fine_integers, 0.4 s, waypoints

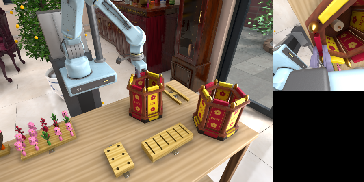R 432 233 196, -1 0 -100, 99 -13 -1, 10. Camera 1103 -141 615, -72 39 -57, 50 87 -4
43162,23292,19631,-23579,-20664,80,958

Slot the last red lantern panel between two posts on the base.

43158,23292,19630,-23576,-20667,88,2458
